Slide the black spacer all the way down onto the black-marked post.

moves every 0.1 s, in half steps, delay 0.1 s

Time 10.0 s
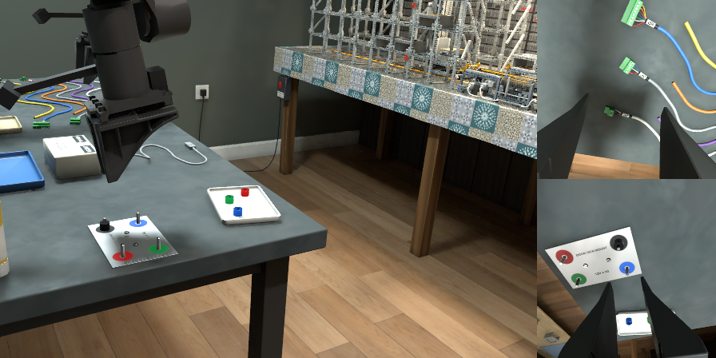C520 R454556412520597511454499589030 L405554538501600498449502586075

hold
hold
hold
R497480494
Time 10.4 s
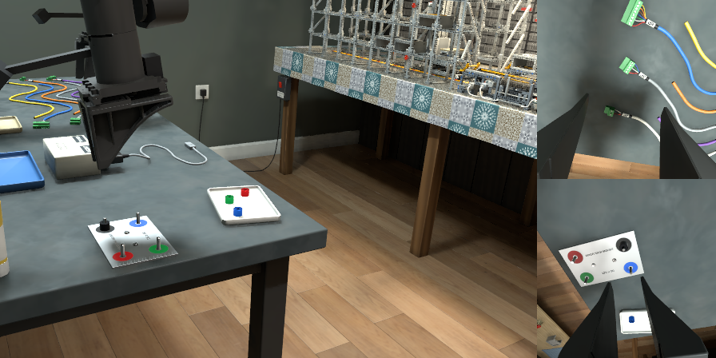C520 R451553410517598508454501589030 L405554538501600498449502586075

hold
hold
hold
hold
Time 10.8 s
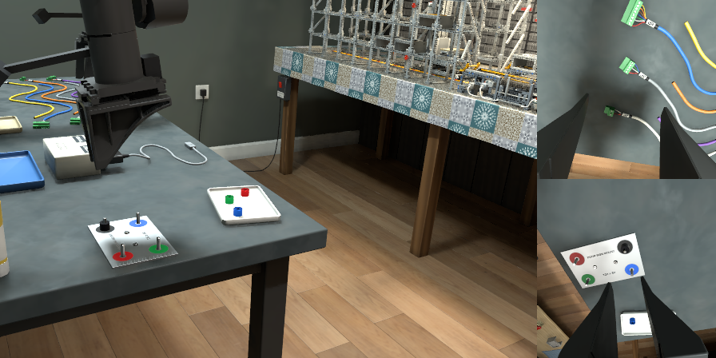C520 R451553410516598507454501589030 L405554538501600498449502586075

hold
hold
hold
hold
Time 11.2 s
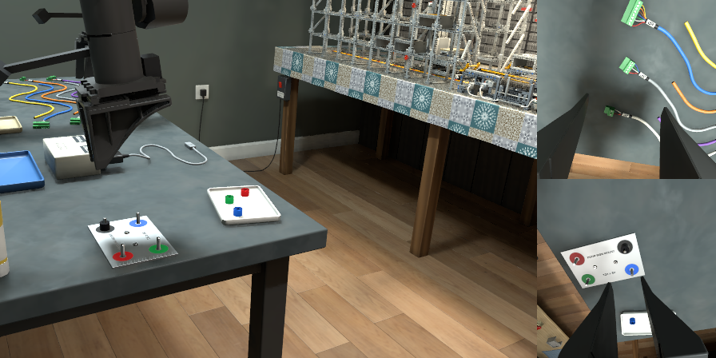C520 R451553410516598507454501589030 L405554538501600498449502586075

done
